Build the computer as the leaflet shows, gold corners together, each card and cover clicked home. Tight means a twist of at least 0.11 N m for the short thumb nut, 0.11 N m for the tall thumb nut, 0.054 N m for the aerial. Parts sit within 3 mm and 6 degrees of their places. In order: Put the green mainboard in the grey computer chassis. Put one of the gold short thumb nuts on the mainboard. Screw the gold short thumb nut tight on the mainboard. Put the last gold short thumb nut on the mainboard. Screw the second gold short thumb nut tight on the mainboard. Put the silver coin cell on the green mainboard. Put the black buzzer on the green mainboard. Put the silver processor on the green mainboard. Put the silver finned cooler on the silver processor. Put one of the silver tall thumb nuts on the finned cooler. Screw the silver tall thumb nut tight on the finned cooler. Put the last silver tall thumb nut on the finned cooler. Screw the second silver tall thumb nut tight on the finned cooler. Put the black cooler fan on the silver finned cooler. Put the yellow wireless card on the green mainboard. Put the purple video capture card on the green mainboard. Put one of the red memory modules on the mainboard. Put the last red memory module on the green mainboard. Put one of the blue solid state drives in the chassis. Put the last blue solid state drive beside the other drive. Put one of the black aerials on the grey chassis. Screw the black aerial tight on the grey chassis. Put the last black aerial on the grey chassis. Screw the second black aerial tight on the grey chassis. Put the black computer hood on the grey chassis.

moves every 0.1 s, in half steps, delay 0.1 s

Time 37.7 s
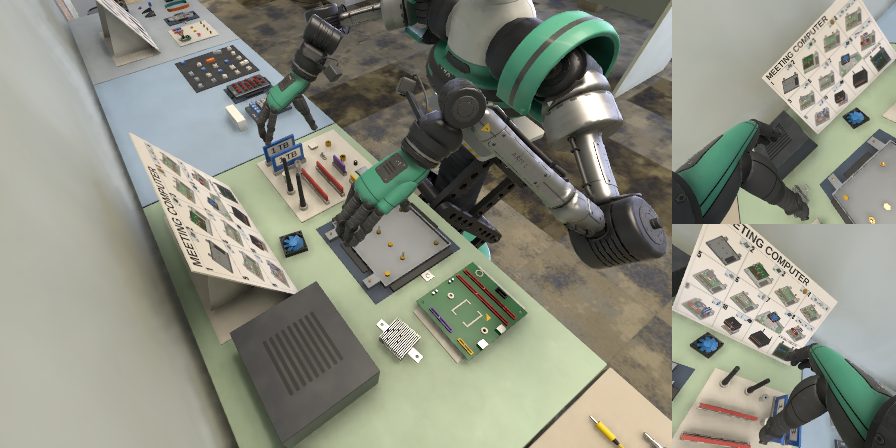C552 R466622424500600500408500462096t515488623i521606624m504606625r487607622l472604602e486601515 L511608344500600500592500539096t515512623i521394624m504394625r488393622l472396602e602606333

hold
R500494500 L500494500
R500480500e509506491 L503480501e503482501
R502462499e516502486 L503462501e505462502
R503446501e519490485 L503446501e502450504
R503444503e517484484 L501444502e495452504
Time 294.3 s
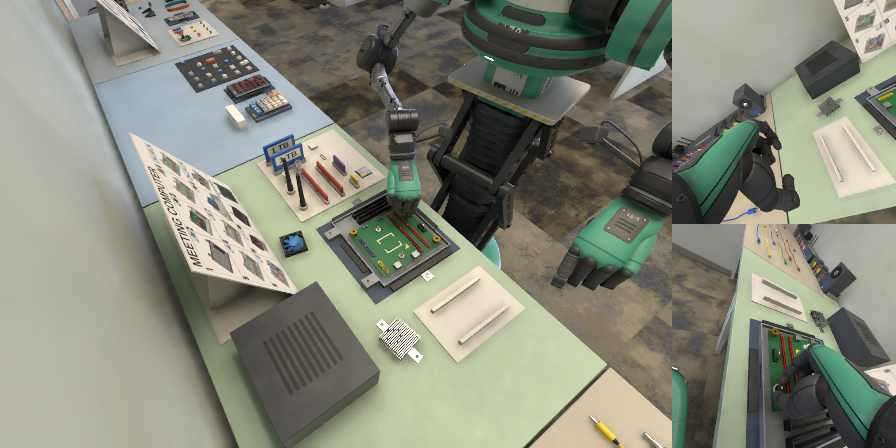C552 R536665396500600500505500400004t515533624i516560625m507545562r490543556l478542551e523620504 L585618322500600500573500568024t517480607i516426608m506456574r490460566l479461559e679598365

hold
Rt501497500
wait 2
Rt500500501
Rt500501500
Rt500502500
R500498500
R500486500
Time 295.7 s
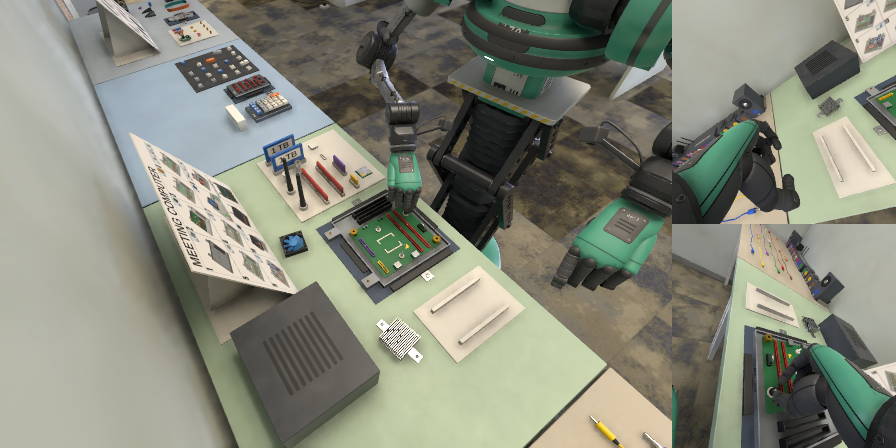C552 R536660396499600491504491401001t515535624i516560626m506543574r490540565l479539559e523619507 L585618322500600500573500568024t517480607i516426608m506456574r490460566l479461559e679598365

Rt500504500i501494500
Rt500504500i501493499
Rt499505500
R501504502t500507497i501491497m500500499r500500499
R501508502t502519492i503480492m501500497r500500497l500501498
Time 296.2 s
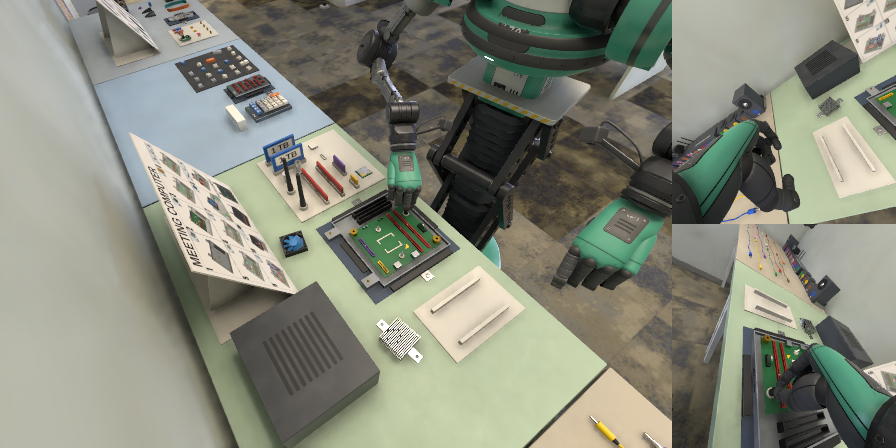C552 R536660396499599489504489401000t515540625i517552626m506543574r490541566l479539560e524619509 L585618322500600500573500568024t517480607i516426608m506456574r490460566l479461559e679598365

R501512502t502513494i503485494l501500497
R500512500t501504499i501495498m500500497r500500497l501501497
R500512500t500502499i499497499m500500497r500500497l501501497
R500512500t501506498i499493498m500500497l500500498
R500518500t501508498i500491497r500501498l500500499
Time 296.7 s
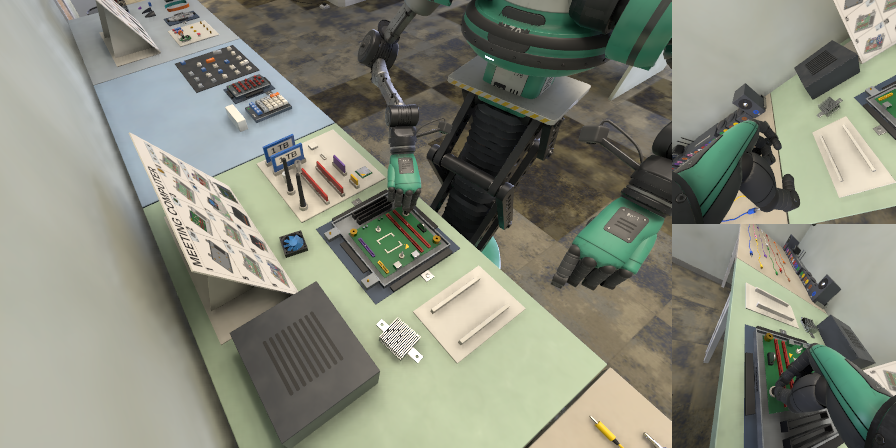C552 R536662396499599489504489401000t515541624i518551626m506543570r490541562l479540556e524619509 L585618323500600500573500568024t517480607i516426608m506456574r490460566l479461559e679598365

R500522500t502509497i501489496r500501500
R498524501t502511497i501489496
R497528499t502512496i502488495
R498502496500500500500t502513496i502487495
R497502499502500499500t503514495i503486494
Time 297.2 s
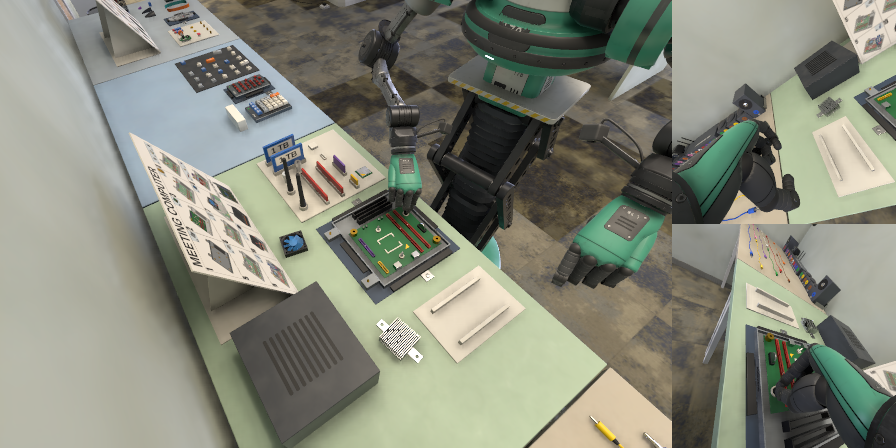C552 R536663396499599488504488401000t513541624i517550625m507543568r490541561l479540555e524619509 L586617323500600499573501568024t517480607i516426608m506456574r490460566l479461559e679598365

R497502497t503515495i503484494r500500499
Rt503516494i501483493
Rt502517493
Rt503512496i501488495m500501499
Rt502505499i499496499m500500501r500500501
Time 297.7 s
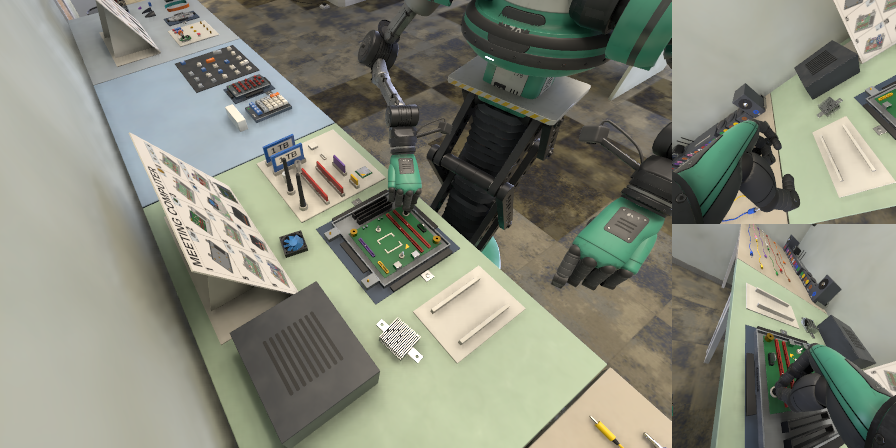C552 R536663396499599489504489401000t513542624i519549625m507543568r490541560l479540555e524619509 L586618323500600500573500568024t517480607i516426608m506456574r490460566l479461559e679598365

R497490499m500500502r500500502l500500501
R496470502t502505499i499497499m500500503l500500502
R494452507500502500500t503503499i499500500r500500502
R491450515502508499500t503494500i499510501m500500503r500500502l500500502
R486462526502516499500t502484500i498522502m500500503r500500502
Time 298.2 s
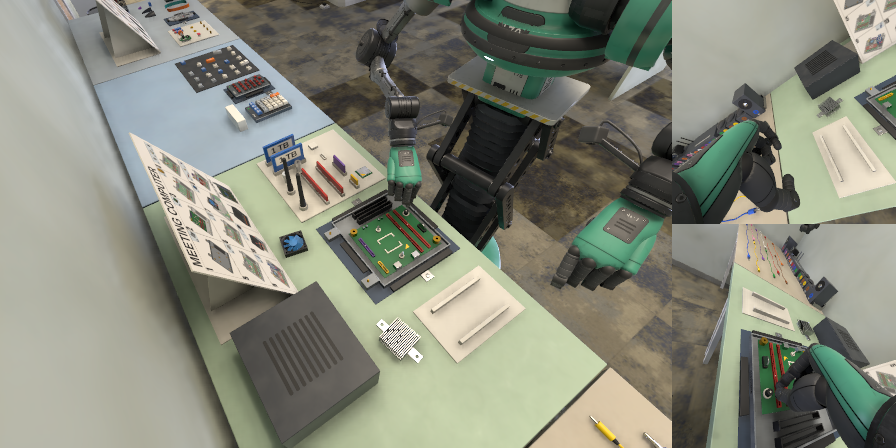C552 R535656397499599489503489401000t513540624i517551626m506544571r490541563l478540557e523618510 L585618322500600500573500568024t517480607i516426608m506456574r490460566l479461559e679598365

R477478537504526498500t501482500i498523500m500500503r500500502l500500502
R472492544504534498500t500487500i499514498
R470498549504536498500r500499501
R469500552504534498500r500499501l501499501
R469500552504534498500
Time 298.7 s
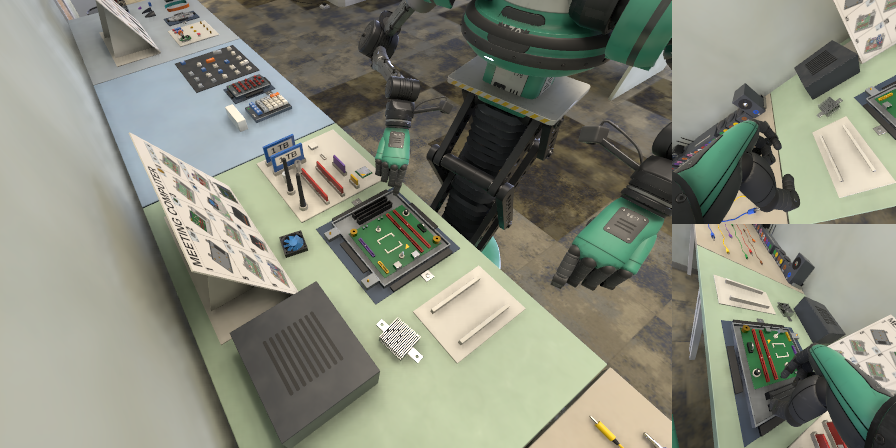C552 R529652408498600492477492403021t515522625i515572625m507544574r490541565l478540559e525616518 L585618322500600500573500568024t517480607i516426608m506456574r490460566l479461559e679598365

R468500550504536498500
R468500550504536498500
R468502550505534498500
R470502549505534498500
R468500550504536498500
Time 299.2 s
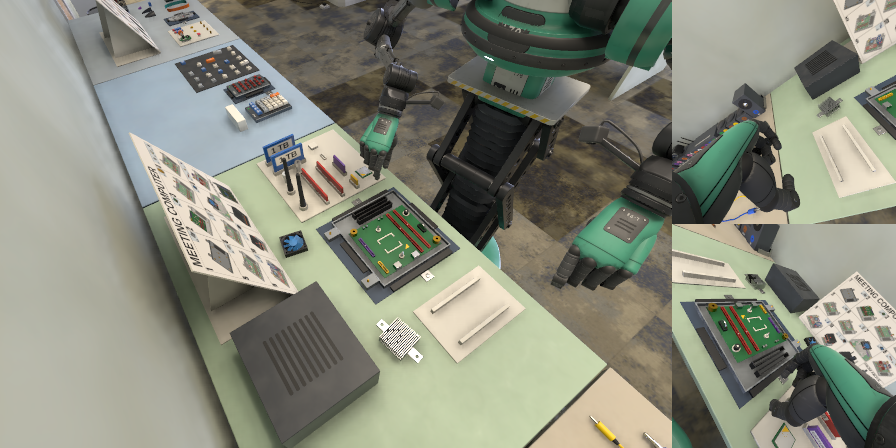C552 R521652421499600495448495415021t515521625i515572625m507544574r490540566l479539560e529613529 L585618322500600500573500568024t517480607i516426608m506456574r490460566l479461559e679598365

R469500552504536500500
R471502551504534498500
R470504549504534498500
R473510543504530498500
R479520532504524498500e512496512
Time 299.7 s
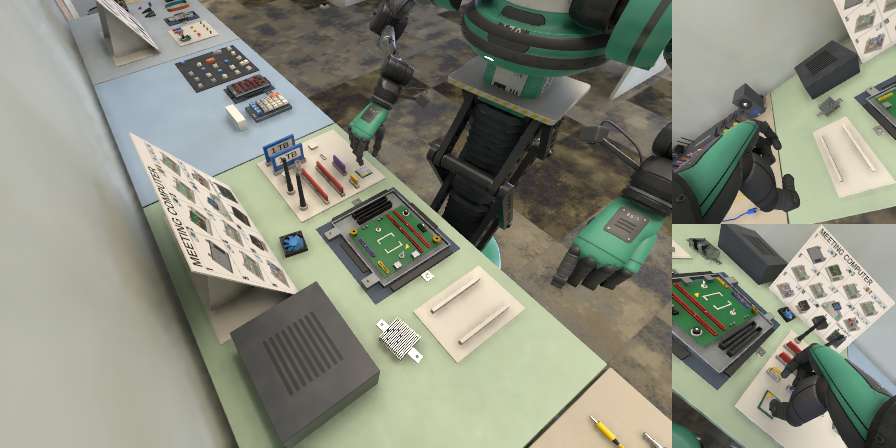C552 R513653434499600498424498435021t515521625i515572625m507544574r490540566l479539560e534609537 L585618322500600500573500568024t517480607i516426608m506456574r490460566l479461559e679598365

R486530522504516500500e507498506
R493536510503506501500e508500503
R497528503e507502501
R500512500
hold
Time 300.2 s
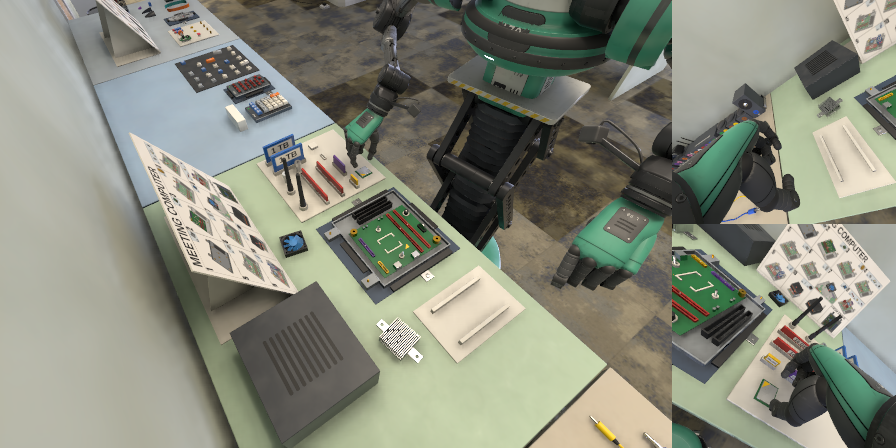C552 R510660438500600500418500442021t515521625i515572625m507544574r490540566l479539560e537609539 L585618322500600500573500568024t517480607i516426608m506456574r490460566l479461559e679597365

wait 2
R500502500
R502506499
R502510499
R502510499
R502510499
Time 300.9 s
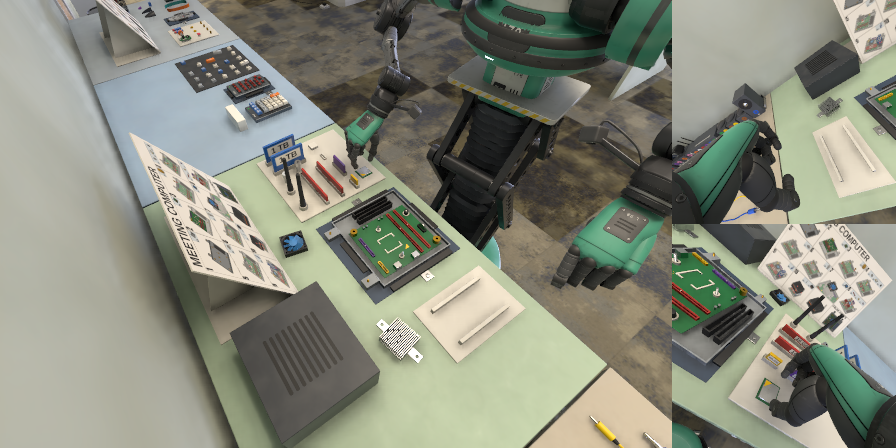C552 R510661438500600500418500442021t515521625i515572625m507544574r490540566l479539560e537609538 L585618322500600500573500568024t517480607i516426608m506456574r490460566l479461559e679598365

R502512499
R500512500
R500510500
R500510500
R500512500
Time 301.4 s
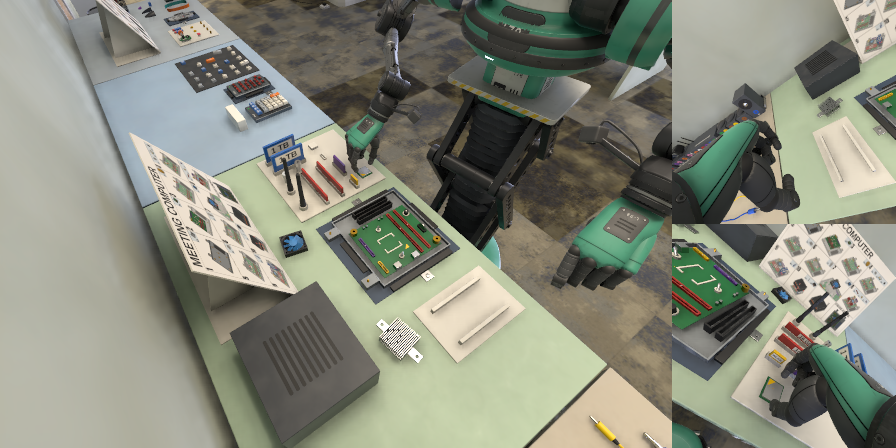C552 R511664438499600500418500442021t515521625i515572625m507544574r490540566l479539560e538610538 L585618322500600500573500568024t517480607i516426608m506456574r490460566l479461559e679597365

R500512500
R502510499
R500510500
R500510500
R500510500
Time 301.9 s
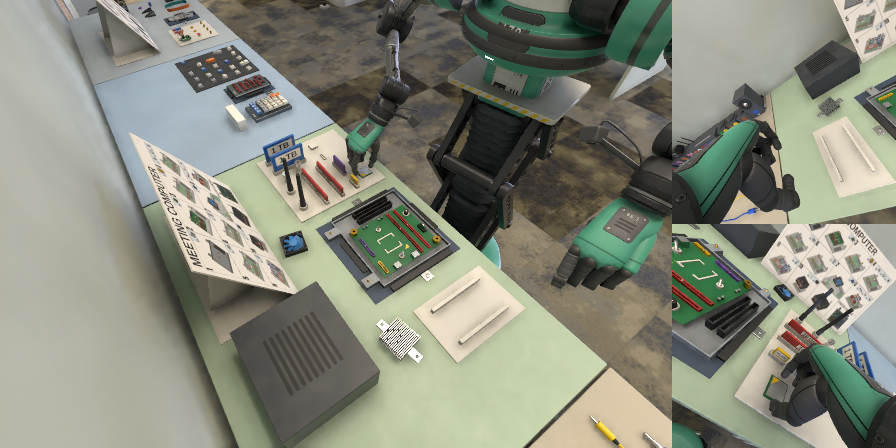C552 R511667438500600500418500442021t515521625i515572625m507544574r490540566l479539560e539611538 L585618322500600500573500568024t517480607i516426608m506456574r490460566l479461559e679598365

R500508500
R500500500
hold
R498500501
hold
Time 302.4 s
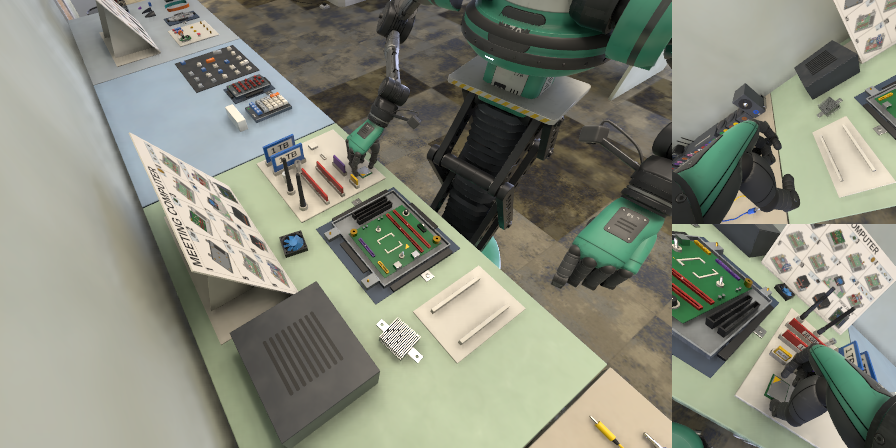C552 R511668438500600500418500442021t515521625i515572625m507544574r490540566l479539560e539611537 L585618322500600500573500568024t517480607i516426608m506456574r490460566l479461559e679598365

hold
hold
Rt500505500i500496500
Rt500506500i500495500
R500498500i500495500
Rt500503499
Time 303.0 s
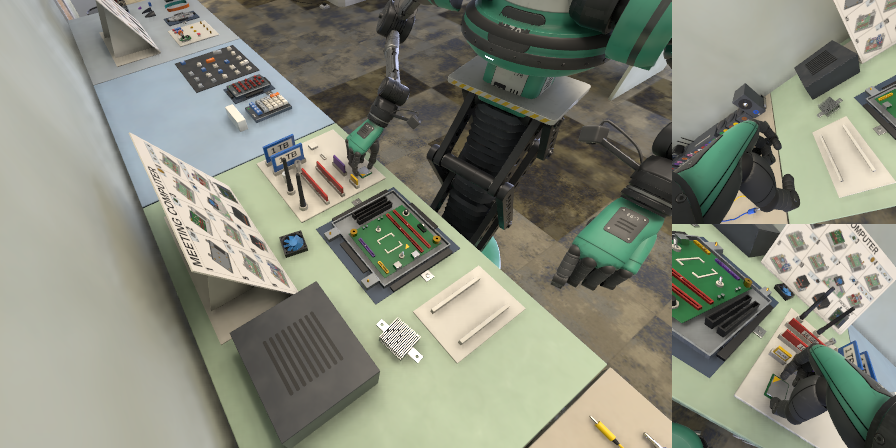C552 R511667438500600500418500442016t515525625i515569625m507544574r490540566l479539560e539611538 L585618322500600500573500568024t517480607i516426608m506456574r490460566l479461559e679598365

Rt500503499i500497499m500500498r500500498l500501498
Rt500503499i500497499m500500497
Rr500500498
Rm500500498r500500498l500500499
Rt500502500l500500499
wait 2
R502502499500494500500
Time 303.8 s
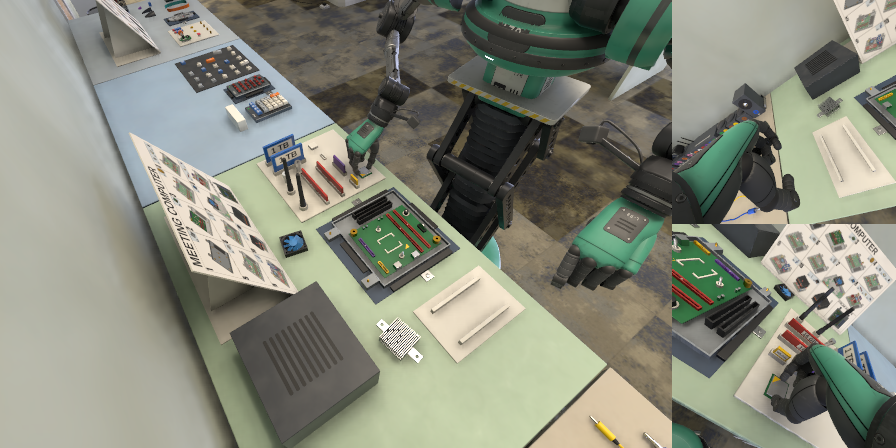C552 R511667438499600500418500442012t515528624i515566625m507544571r490540563l479540557e539611538 L585618322500600500573500568024t517480607i516426608m506456574r490460566l479461559e679598365

R502502499500486500500r500501500
R504502498500478500500
R506502499500470500500
R506502499499466498500
R506502499499466498500
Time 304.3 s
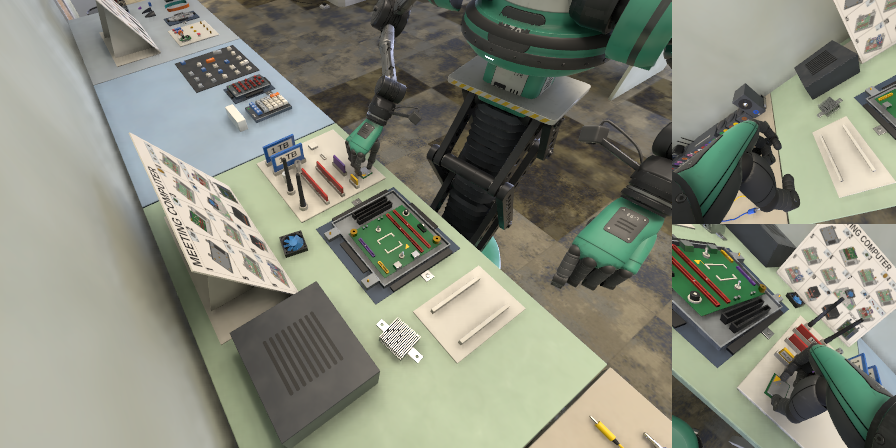C552 R512667438499600500430499429011t515528624i515566625m507544571r490541563l479540557e535607540 L585618322500600500573500568024t517480607i516426608m506456574r490460566l479461559e679598365

R505502498500466500500
R505502498500466500500
R505502498502466499500
R505502498502466499500
R506504499499464498500
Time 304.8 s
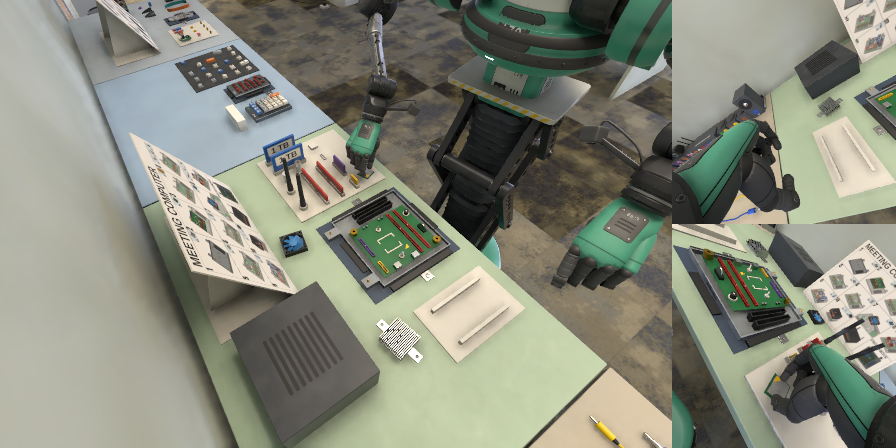C552 R513667437499600500454500411011t515528624i515566625m507544571r490541563l479540557e525598541 L585618322500600500573500568024t517480607i516426608m506456574r490460566l479461559e679598365

R506504499499464498500
R506504499499466498500
R505504498500466500500
R505502498500466500500
R506504499502466499500
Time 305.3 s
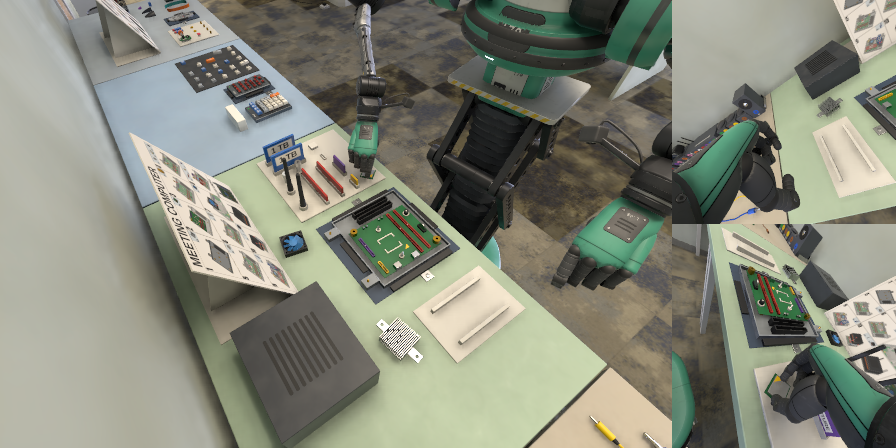C552 R514667436499600500484499401011t515528624i515566625m507544571r490541563l479540557e517590540 L585618322500600500573500568024t517480607i516426608m506456574r490460566l479461559e679598365

R504504500501472497500
R504504500499480498500
R503504501500488500500
hold
hold
